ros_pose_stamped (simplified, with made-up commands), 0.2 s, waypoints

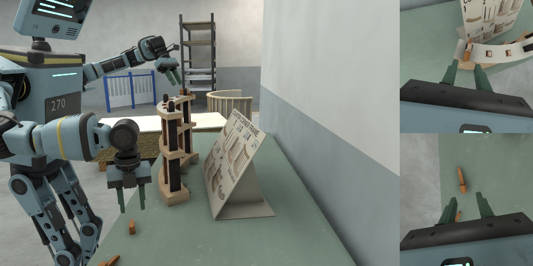R 528 -454 86, 0 0 -100, 93 36 0, 42. L 563 134 373, 49 -29 -82, -51 -86 0, 36. Base. Camera 778 -1067 471, -9 96 -27, 100 9 -2
right_pose: {position: {x: 0.5283, y: -0.4545, z: 0.0857}, orientation: {x: -0.564, y: -0.826, z: 0.000, w: 0.002}}
right_gripper: {position: 0.0422}
left_pose: {position: {x: 0.5632, y: 0.1343, z: 0.3734}, orientation: {x: 0.921, y: -0.251, z: 0.286, w: 0.079}}
left_gripper: {position: 0.0360}
base: {forward: 0.0000, left: 0.0000, turn_left: 0.000}

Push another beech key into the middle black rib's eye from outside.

right_pose: {position: {x: 0.5266, y: -0.4547, z: 0.0782}, orientation: {x: -0.566, y: -0.824, z: 0.000, w: 0.001}}
left_pose: {position: {x: 0.5633, y: 0.1344, z: 0.3732}, orientation: {x: 0.921, y: -0.251, z: 0.286, w: 0.079}}
base: {forward: 0.0000, left: -0.0001, turn_left: 0.000}
